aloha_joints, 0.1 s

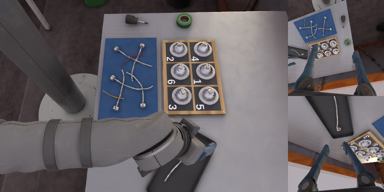R joints 73 6 -85 48 102 -60 -30, 723 63 125, 28 44 -85, -96 15 -23, 50. L joints -24 126 22 124 138 -81 78, 404 338 328, 0 0 -100, -20 98 0, 124. Camera 701 -111 688, -27 30 -91, 79 62 -3
[-0.415, 2.191, 0.391, 2.161, 2.409, -1.410, 1.363, 1.00, 1.280, 0.102, -1.475, 0.843, 1.772, -1.054, -0.525, 0.40]

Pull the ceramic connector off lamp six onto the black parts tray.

done
